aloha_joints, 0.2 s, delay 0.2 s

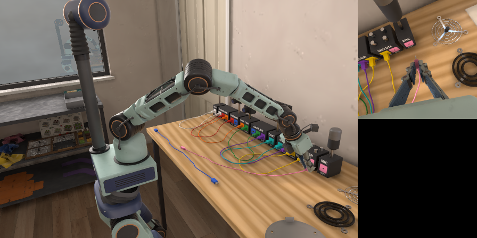R joints 51 52 30 79 -19 26 -15, 666 -333 85, 50 -5 -87, -12 -99 -1, 12. Torso joints 386. Base. Camera -168 -969 685, 37 85 -36, 91 -42 -6
[0.892, 0.914, 0.527, 1.384, -0.336, 0.462, -0.260, 0.09, 0.386, 0.000, 0.000, 0.000]

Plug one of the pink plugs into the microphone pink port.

[0.854, 1.073, 0.576, 1.172, -0.355, 0.546, -0.383, 0.00, 0.387, 0.000, 0.000, 0.000]
